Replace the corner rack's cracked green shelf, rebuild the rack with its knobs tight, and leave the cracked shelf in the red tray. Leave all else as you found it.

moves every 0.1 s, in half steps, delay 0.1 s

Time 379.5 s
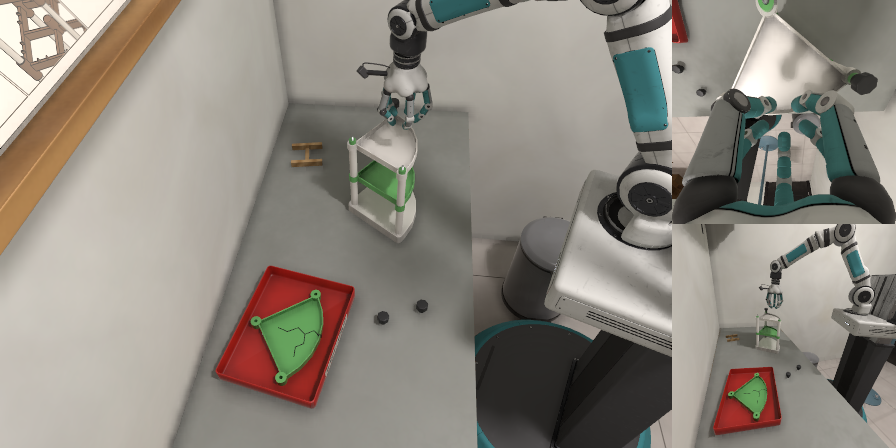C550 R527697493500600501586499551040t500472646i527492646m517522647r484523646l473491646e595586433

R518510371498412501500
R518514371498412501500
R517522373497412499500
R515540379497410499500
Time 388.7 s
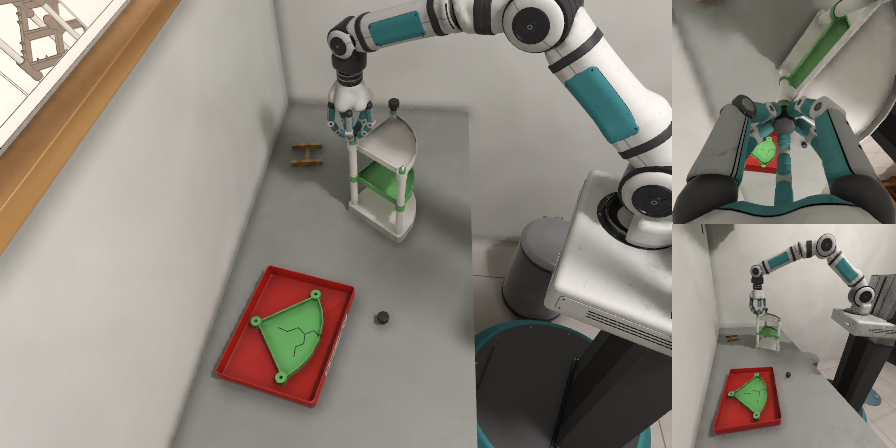C550 R495706497500600500549500413024t500480646i519494646m512516646r488516646l481494646e573605443

R502508499500506500500
R503506501500542500500
R502500499500582500500
R502502499500602500500
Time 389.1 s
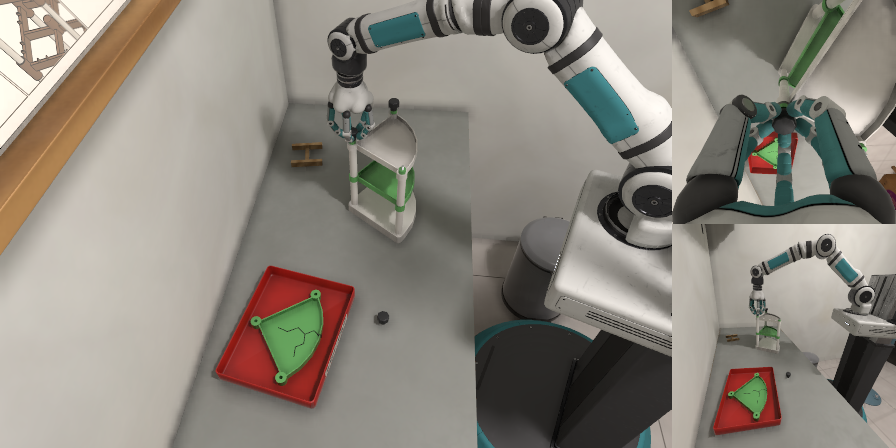C550 R495707497500600500530500405024t500480646i519493646m513516646r489516646l481494645e573605443

R502502499500606500500
R502502499500606500500m492491494r507489493l511502495
R502502499500604500500
R502502499501604502500
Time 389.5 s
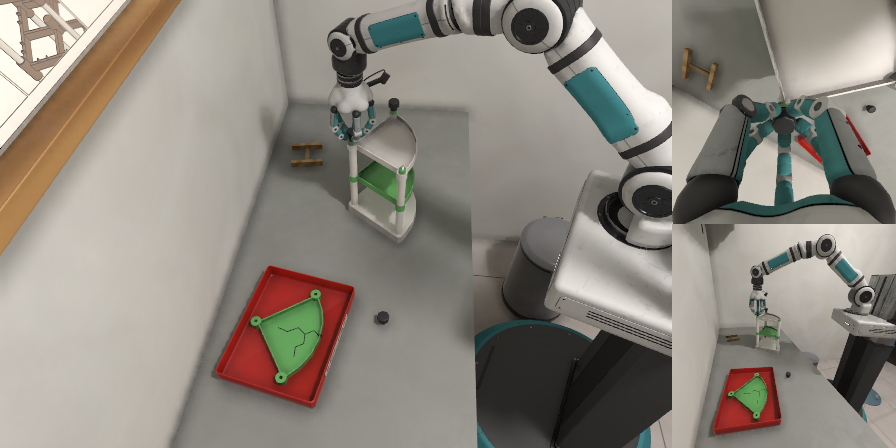C550 R495707497500600500463500407024t500480646i519493646m513516646r489516646l481494645e572606443

R502502499501604502500
R502502499498604501500
R502502499498606501500
R502502499500606500500
